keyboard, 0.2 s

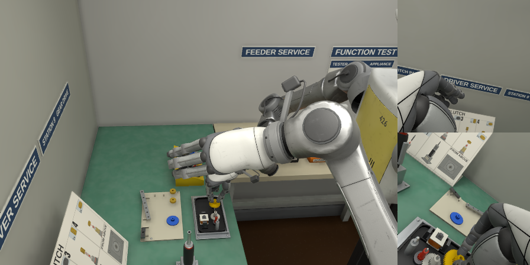R 94 890 871, -6 100 -1, -99 -6 -11, 0, tips 17 38 134, 17 61 135, 7 48 68, -11 47 60. L 26 382 496, -32 67 67, 91 3 41, 104, tips 9 10 133, 25 -112 135, 7 -113 135, -11 -113 131. Camera 1776, 2 56 83, 100 -4 0

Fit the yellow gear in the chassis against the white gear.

R> f1 s1
